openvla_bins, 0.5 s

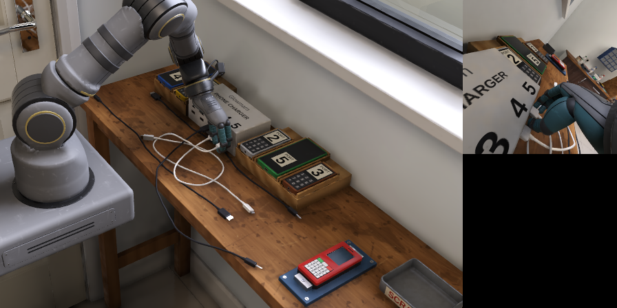R -27 -23 1458, 3 80 59, 50 50 -70, 19, tips 12 24 104, 18 56 105, 4 56 105. Base. Camera 1689, 5 -80 -60

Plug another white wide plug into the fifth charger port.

128 128 128 128 128 128 35 129 131 128 128 124 128 128 126 128 128 128 128
